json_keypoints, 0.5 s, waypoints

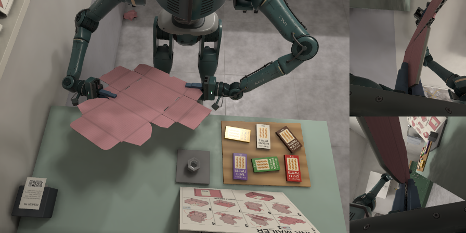R 422 -301 119, 29 95 8, 49 -8 -87, 2. L 333 14 86, -14 -98 -15, -20 -12 97, 3. Base. Camera 881 -19 1063, -38 -2 -93, -6 100 0
{"right": {"points": [387.2, -415.6, 109.9, 416.1, -300.2, 129.0, 427.0, -301.9, 109.5]}, "left": {"points": [349.3, 131.5, 104.4, 330.3, 12.7, 96.9, 334.8, 15.5, 74.9]}, "base": [0.0, 0.0, 0.000]}

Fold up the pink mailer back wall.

{"right": {"points": [400.5, -436.7, 114.3, 416.1, -319.0, 134.3, 431.1, -320.4, 120.6]}, "left": {"points": [310.3, 87.6, 144.7, 314.7, -27.6, 110.2, 313.0, -20.4, 91.6]}}
